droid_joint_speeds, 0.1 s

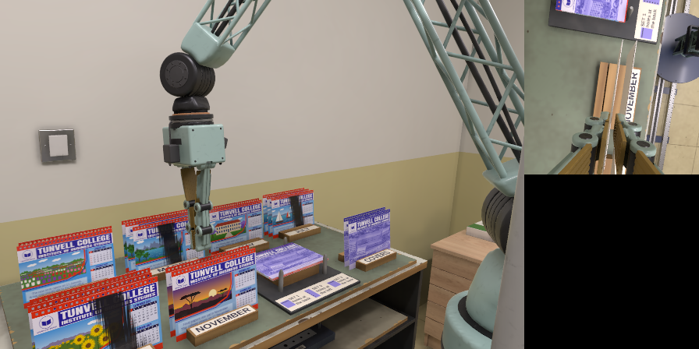R joints -34 24 117 3 44 121, 528 348 202, -9 -1 -100, -100 0 9, 8. Torso joints 157. Camera -147 731 498, 76 -62 -20, -63 -78 2

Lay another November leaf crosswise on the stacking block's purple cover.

[0.00, 0.00, 0.00, 0.00, 0.00, 0.00, 0.95, 0.000]
